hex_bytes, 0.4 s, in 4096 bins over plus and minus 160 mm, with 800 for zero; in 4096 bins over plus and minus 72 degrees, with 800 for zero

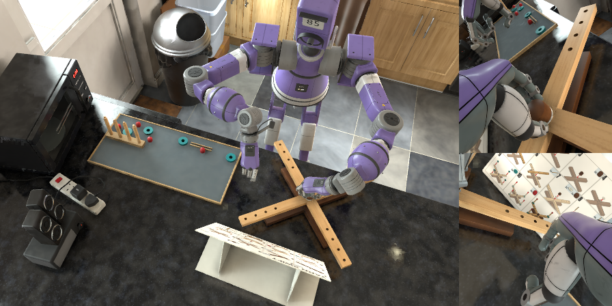R 93 1213 746, 0 100 0, -1 0 -100, 28, tips 16 18 107, 16 76 107, 6 44 74, -10 40 66. L 311 1251 670, 0 100 1, 93 0 -37, 29, tips 15 -24 125, 24 -69 125, 6 -67 125, -10 -43 56. Base. Camera 1345, 1 82 57, 100 -1 0

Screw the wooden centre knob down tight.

800800800800800800B6D8008008008008008008008008008008008008058038008027FE83D99780284F8048007C58017FF7B38037FF80381E800800800
